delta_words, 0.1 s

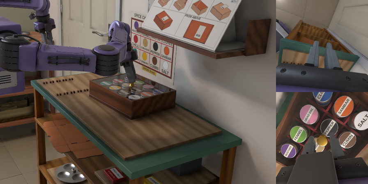R -1 506 1539, 30 95 -4, -13 -1 -99, 38. L -449 463 1939, 11 98 18, 72 -20 66, 18. Base. Camera 1466, 2 35 94, 100 -5 0

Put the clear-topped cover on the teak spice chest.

R left 4 up 25 near 4 L right 0 B500500500
